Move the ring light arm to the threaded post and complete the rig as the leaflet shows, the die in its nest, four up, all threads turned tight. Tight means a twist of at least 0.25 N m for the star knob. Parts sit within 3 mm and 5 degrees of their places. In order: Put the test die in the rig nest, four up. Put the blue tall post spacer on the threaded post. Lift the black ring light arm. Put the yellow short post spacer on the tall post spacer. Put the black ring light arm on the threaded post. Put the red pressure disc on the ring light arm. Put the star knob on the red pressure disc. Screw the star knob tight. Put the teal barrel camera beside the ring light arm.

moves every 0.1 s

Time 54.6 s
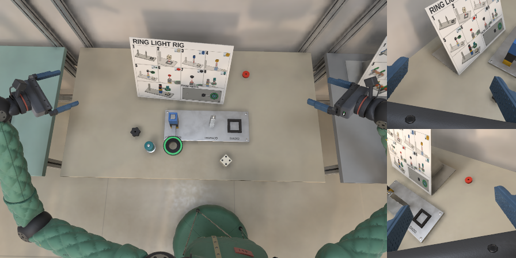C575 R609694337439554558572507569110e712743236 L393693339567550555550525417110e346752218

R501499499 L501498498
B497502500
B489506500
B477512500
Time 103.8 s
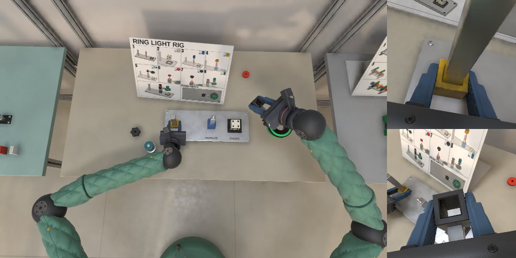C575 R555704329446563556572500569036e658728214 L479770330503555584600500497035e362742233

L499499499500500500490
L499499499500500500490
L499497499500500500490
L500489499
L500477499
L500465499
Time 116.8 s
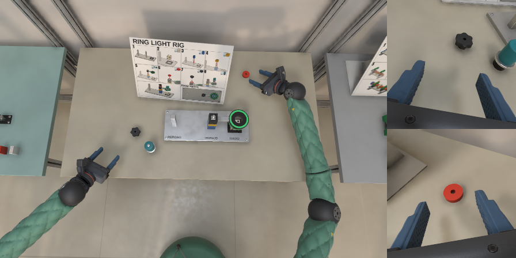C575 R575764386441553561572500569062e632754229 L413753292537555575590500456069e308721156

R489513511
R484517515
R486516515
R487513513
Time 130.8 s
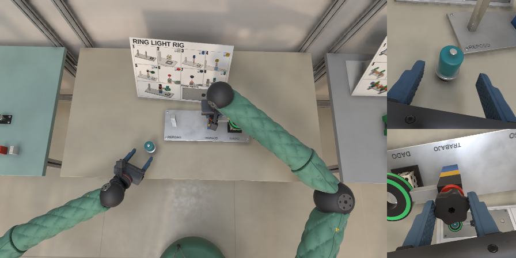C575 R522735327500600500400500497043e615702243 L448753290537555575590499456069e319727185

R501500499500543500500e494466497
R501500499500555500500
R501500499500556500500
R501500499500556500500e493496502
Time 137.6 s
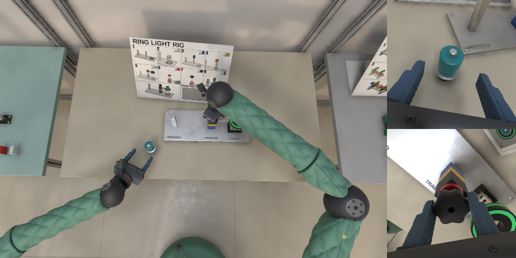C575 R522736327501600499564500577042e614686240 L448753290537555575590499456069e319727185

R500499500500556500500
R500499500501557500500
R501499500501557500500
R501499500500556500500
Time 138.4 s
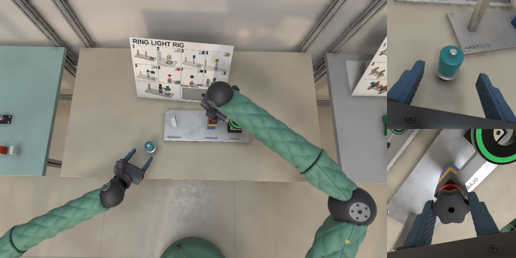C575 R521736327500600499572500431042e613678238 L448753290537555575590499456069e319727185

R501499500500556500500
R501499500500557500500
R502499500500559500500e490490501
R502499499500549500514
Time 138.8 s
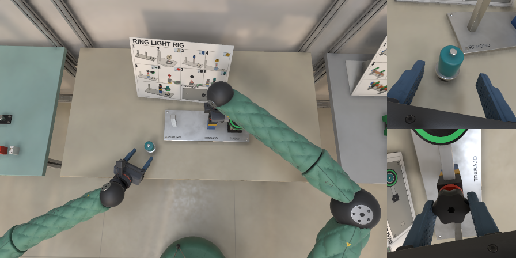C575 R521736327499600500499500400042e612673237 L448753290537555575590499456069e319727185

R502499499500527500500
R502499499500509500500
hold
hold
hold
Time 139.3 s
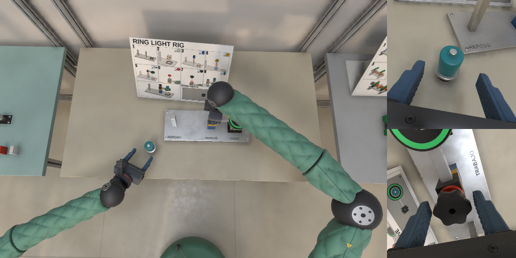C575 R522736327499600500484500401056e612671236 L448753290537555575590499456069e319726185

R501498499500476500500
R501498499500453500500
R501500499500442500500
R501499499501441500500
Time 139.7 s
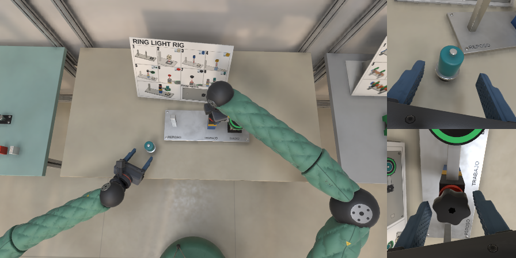C575 R522736327500600499536499407056e613676238 L448753290537555575590499456069e319726185

R501498498501442500500e495514507
R501498498500443500500
R501498498500443500500
R501499499500444500500
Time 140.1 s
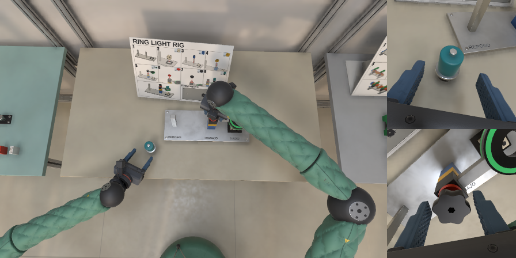C575 R522736327500600499593500464056e614680239 L448753290537555575590499456069e319727185

R501500499500444500500
R501499499500444500500e494512506
R501498499501444500500
R501498499500444500500
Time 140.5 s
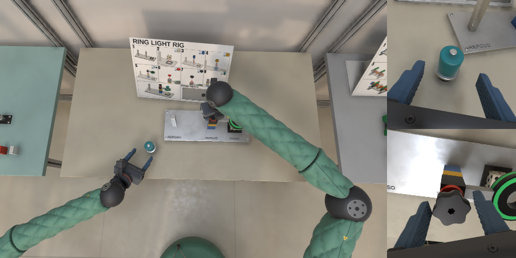C575 R522736327501600500590499543056e614684240 L448753291537555575590499456069e319726185

R501499499500443500500
R501499499500445500500
R501499499500444501500e494509505
R501499499500444500500
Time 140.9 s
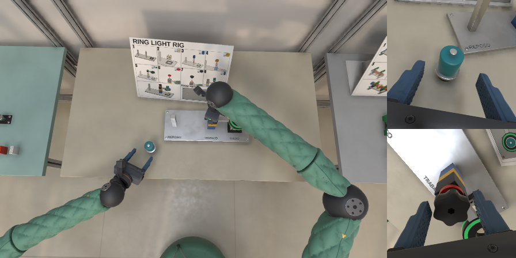C575 R522736327501600500531500595056e615687240 L448753290537555575590499456069e319727185

R501498499500443500500
R501498498500444500500
R501498499500444500500
R501499499500443500500
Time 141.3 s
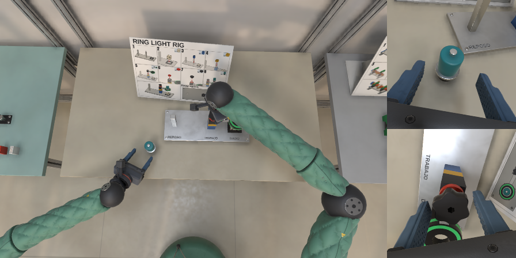C575 R522736327501600500452500588056e615690241 L448753290537555575590499456069e319727185

R501499499500444500500
R501499498500444500500e494507504
R500498498500443500500
R500498499500447500460
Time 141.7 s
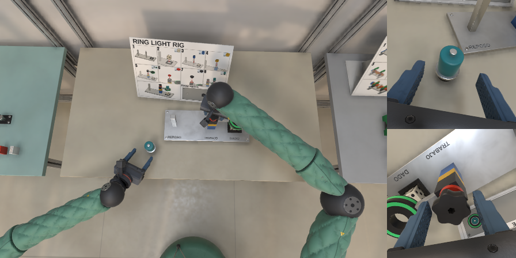C575 R522736327500600501403500525056e615693241 L448753290537555575590499456069e319727185

R501498499500466500460
R502499499500487500460
R501499499500498500460
R501499499500500500490
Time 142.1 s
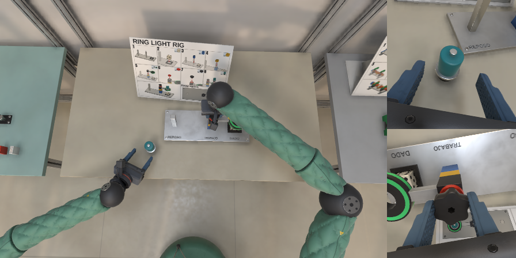C575 R522736327500600500400500495042e615694241 L448753290537555575590499456069e319727185

R501499499500500500490
R501499499500504500490
R501499499500523500500
R501499499500543500500
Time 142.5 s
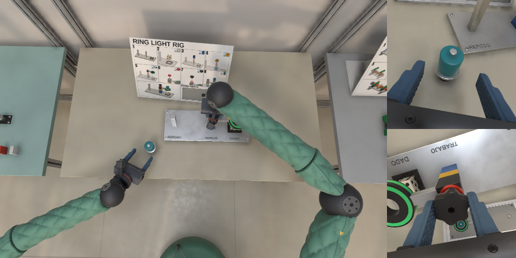C575 R522736327500600500401500516042e615694241 L448753290537555575590499456069e319727185

R501499499500554500500e493496502
R501499499500557500500
R501499499500557500500
R501499499500556500500
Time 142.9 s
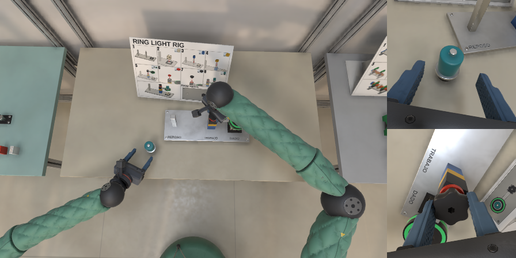C575 R522736327501600500445500583042e615691241 L448753290537555575590499456069e319727185

R501499499500555500500
R501499499500556500500e493496502
R501499499500557500500
R501499499500557500500
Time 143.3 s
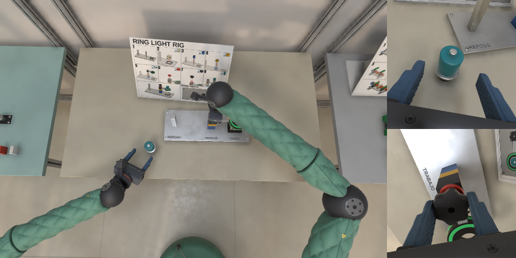C575 R522736327501600500521500598042e615688240 L448753290537555575590499456069e319727185

R501499499500557500500
R501499499500557500500e492495502
R501499499500555500500
R501499499500556500500
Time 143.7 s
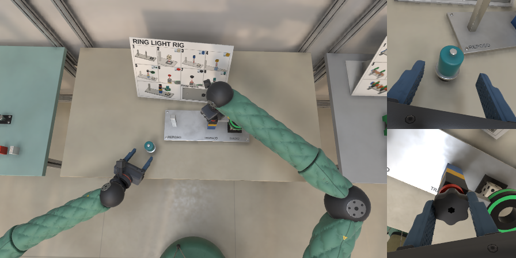C575 R522736327500600499586500552042e614685240 L448753290537555575590499456069e319727185

R501499499500557500500
R501499499500557500500
R501499500500555500500e491493502
R501499500500556500500
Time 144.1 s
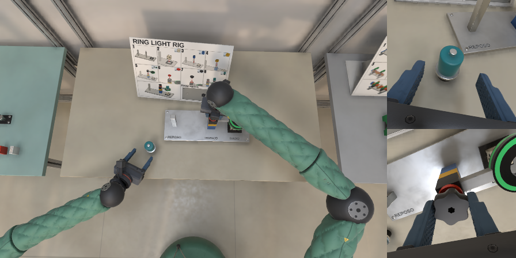C575 R522736327500600499596500473042e614681239 L448753290537555575590499456069e319727185

R501499500500556500500
R501499499500556500500
R501499499500557500500
R501499499500559500500e490491501
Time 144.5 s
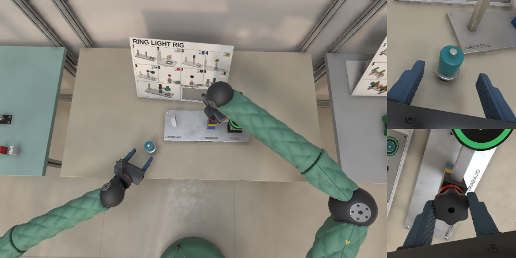C575 R522736327500600500545500411042e613677238 L448753290537555575590499456069e319727185

R501499499500558500500
R501499499500555500514
R501499499500536500500
hold
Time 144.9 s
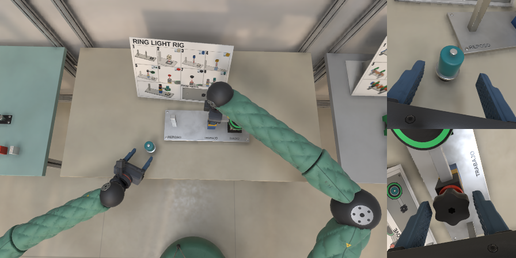C575 R522736327500600500484500401056e612673237 L448753291537555575590499456069e319727185

hold
R501498498500500500500
hold
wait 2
R501499499500476500500
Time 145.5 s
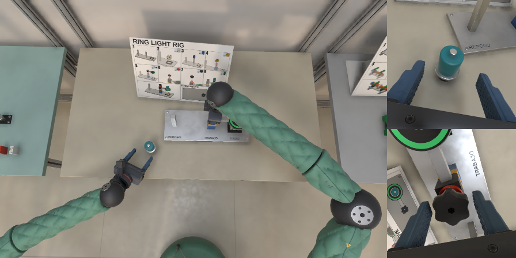C575 R522736327500600500486500401056e612672237 L448753290537555575590499456069e319727185

R501499499500452500500
R502499499500441500500e496517508
R502498499500442500500
R501498499500443500500
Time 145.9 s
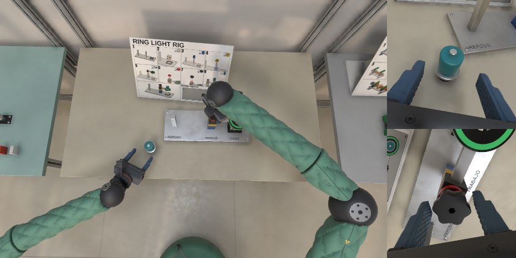C575 R522736327500600499564499423056e613677238 L448753290537555575590499456069e319727185

R501499499500443500500
R501499499500443501500e496514506
R501499499500445501500
R502499498501445500500
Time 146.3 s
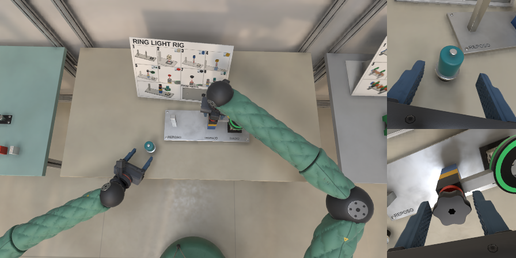C575 R522736327500600499600500494056e614681239 L448753290537555575590499456069e319727185

R501498498501444500500
R501498499500445500500
R501499499500444500500
R501499499500444500500e494510505
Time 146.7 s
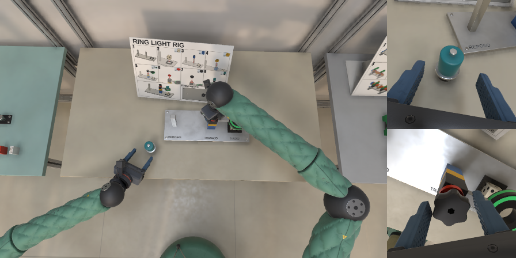C575 R522736327501600500573500569056e614686240 L448753290537555575590499456069e319727185

R501498499500444500500
R500498499500445500500
R501499499500443500500
R501499499500444500500
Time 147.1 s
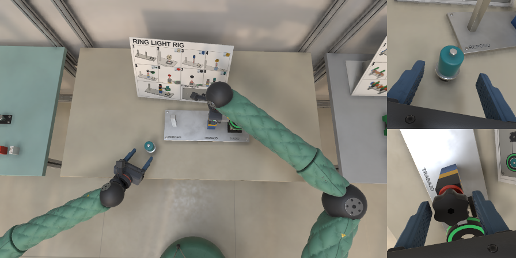C575 R522736327501600500501500600056e615689241 L448753290537555575590499456069e319727185

R501498499500444500500e495509504
R501499498500443500500
R501498498500443500500
R501499499500444500500
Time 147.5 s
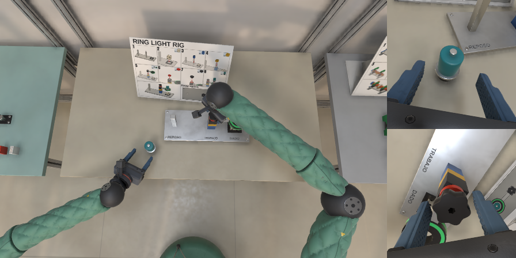C575 R522736327501600501428500569056e615691241 L448753290537555575590499456069e319726185

R501499499500444500500
R501499499500444500500e494508504
R501498499500447500460
R501498499500467500460
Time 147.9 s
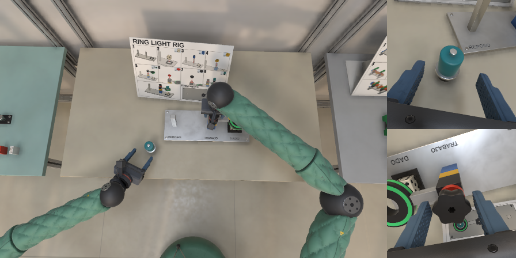C575 R522736327500600501400500500048e615694241 L448753290537555575590499456069e319727185

R500499498500487500460
R501499499500498500460
R501499499500504500490
R501499499500523500490
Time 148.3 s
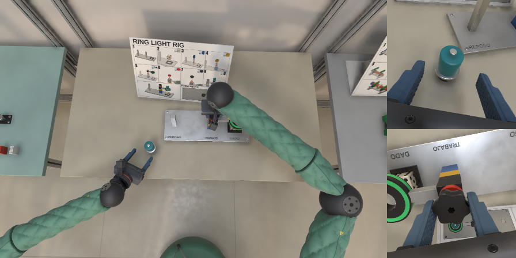C575 R522736327500600501400500501042e615694241 L448753290537555575590499456069e319727185

R501499499500543500490
R501499499500554500500
R501499499500557500500e493496502
R501499499500557500500
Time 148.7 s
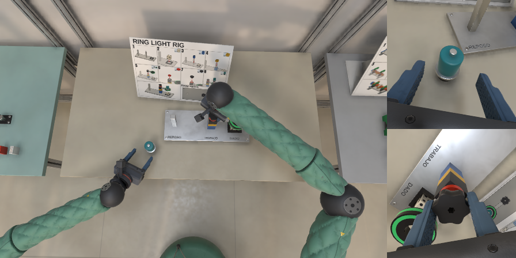C575 R522736327500600501428500569042e615692241 L448753290537555575590499456069e319727185

R501499499500557500500
R501499499500557500500
R501499499500557500500e493497502
R501499499500555500500
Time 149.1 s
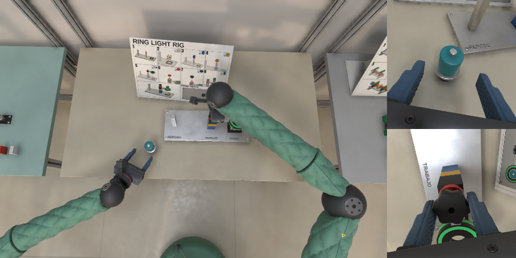C575 R522736327501600500502500600042e615690241 L448753290537555575590499456069e319727185

R501499499500555500500
R501499499500557500500e492495502
R501499499500557500500
R501499499500557500500
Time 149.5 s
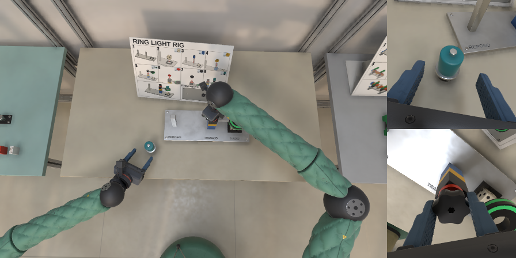C575 R522736327501600500567500575042e614686240 L448753290537555575590499456069e319727185

R501499499500556500500
R501499499500555500500e492494502
R501499499500556500500
R501499499500557500500
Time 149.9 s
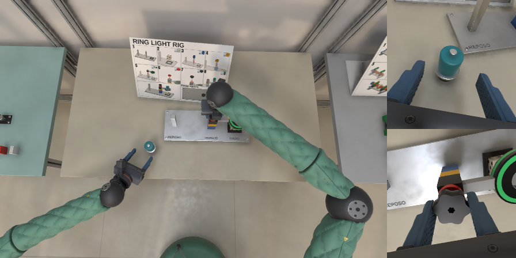C575 R522736327500600499600500493042e614682239 L448753290537555575590499456069e319726185

R501499500500555500500
R501499500500556500500
R501499499500556500500e491492501
R501499499500557500500
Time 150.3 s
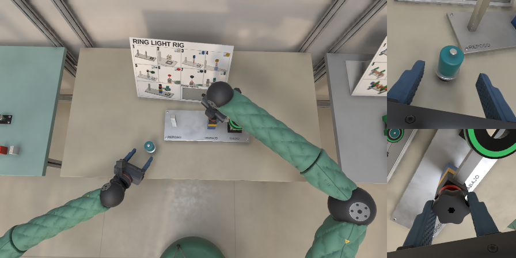C575 R522736327500600499563500423042e613679238 L448753290537555575590499456069e319727185

R501499499500558500500
R501499499500559500500
R501499499500554500514
R501499499500536500500
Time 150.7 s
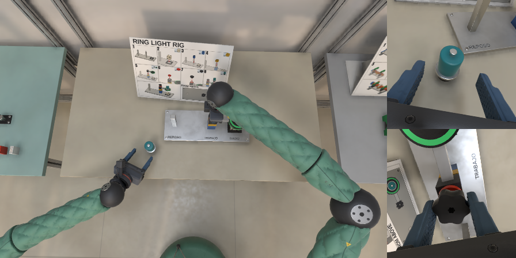C575 R522736327499600500489500401047e612674237 L448753290537555575590499456069e319727185

R501499499500513500500
hold
hold
hold
R501498499500476500500e494508505
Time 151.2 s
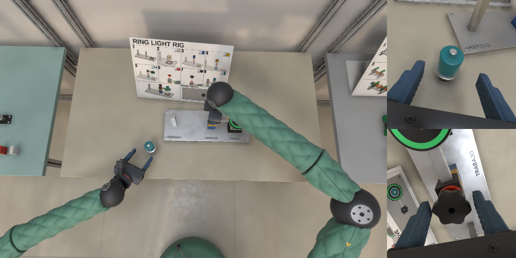C575 R522736327500600500484500401056e612673237 L448753290537555575590499456069e319727185

R501499499500453500500
R501499499500442500500
R502499499500442500500
R502498499500442500500
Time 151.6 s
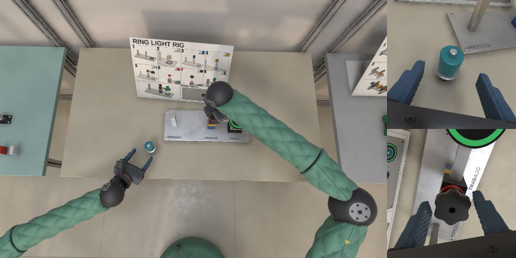C575 R522736327500600499556499417056e613678238 L448753290537555575590499456069e319727185

R501499498500443500500e496514506
R501498498501443501500
R501498499501444501500
R502499499500445500500
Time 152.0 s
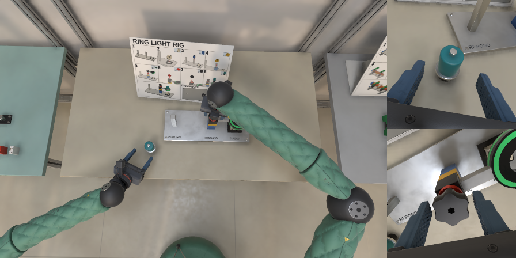C575 R522736327500600500599500485056e614682239 L448753290537555575590499456069e319726185

R501499499500445499500
R500500499500445500500e493511506
R500499498500444500500
R501498499500444500500
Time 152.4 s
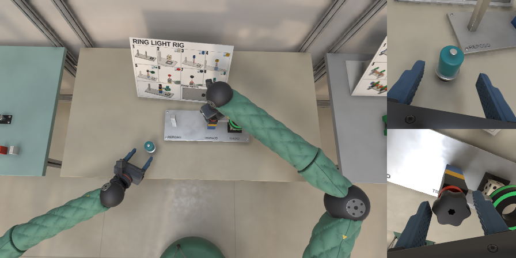C575 R522736327501600499579500561056e614685240 L448753290537555575590499456069e319726185

R502498499500444500500
R501498499500444501500
R501499499500444500500e495510504
R501499499500445500500
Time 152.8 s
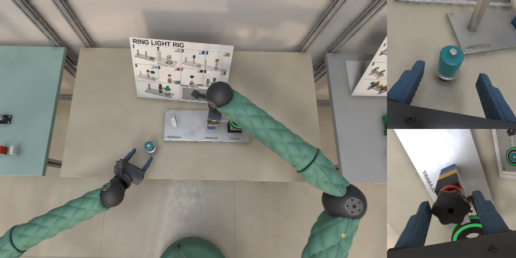C575 R522736327500600500520500598056e615689241 L448753290537555575590499456069e319726185

R500498498500445500500
R501499498500444500500
R501499499500445500500
R501499499500444500500e494508504
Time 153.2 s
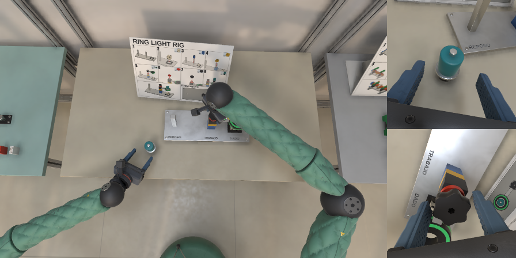C575 R522736327501600500435500576056e615692241 L448753290537555575590499456069e319726185

R501498499500444501500
R501498499500444500500
R501499499500449500460
R500499499500468500460
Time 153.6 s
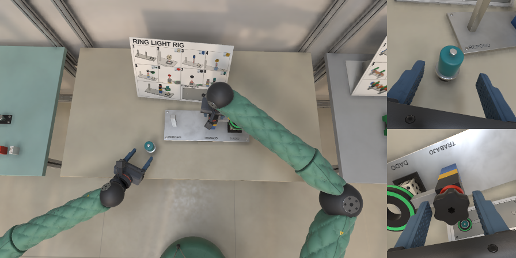C575 R522736327500600500400500507056e615694242 L448753290537555575590499456069e319726185

R501498499500487500460
R501498499500498500460
R501498498500500500490
R501498498500500500490
R501498498500504500490
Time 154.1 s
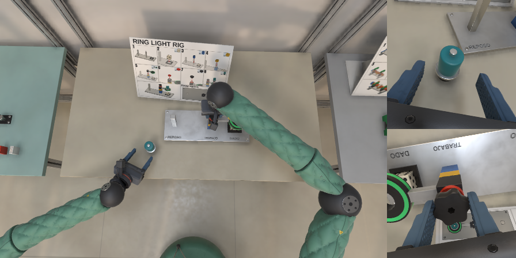C575 R522736327500600500400500495043e615695242 L448753290537555575590499456069e319726185

R501498498500523500500
R501498498500543500500e493496502
R501498498500554500500
R501498498500557500500
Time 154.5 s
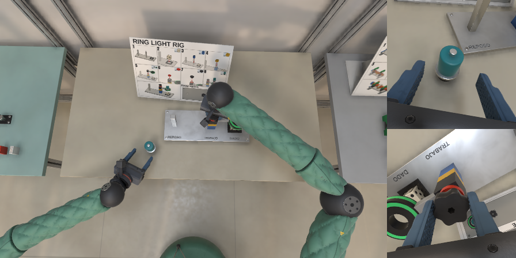C575 R522736327500600500410500544043e615693241 L448753290537555575590499456069e319727185

R501498498500557500500
R501498499500558500500
R501498499500557500500e491494503
R501498499500556500500
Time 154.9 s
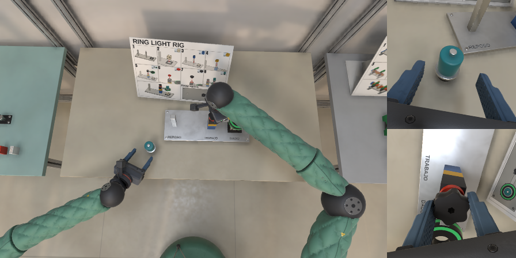C575 R522737327500600500472500596043e615690241 L448753290537555575590499456069e319727185

R500498499500556500500
R500498499500557500500
R500498499500555500500
R501498499500555500500
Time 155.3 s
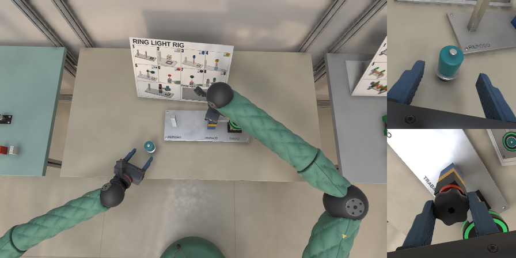C575 R522737327501600500549500587043e615688240 L448753290537555575590499456069e319727185

R501498499500557500500e491495503
R501498500500556500500
R500498500500556500500
R501498500500557500500e491494502
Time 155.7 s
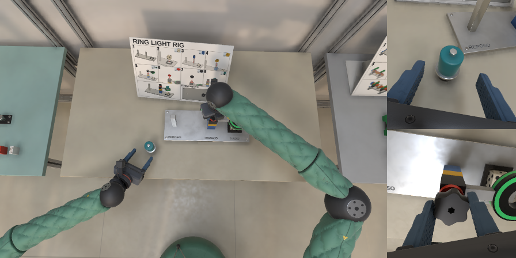C575 R522737327501600499597499523043e614684240 L448753290537555575590499456069e319727185

R501498500500555500500
R501498500500555500500
R501498500500557500500
R501498500500557500500
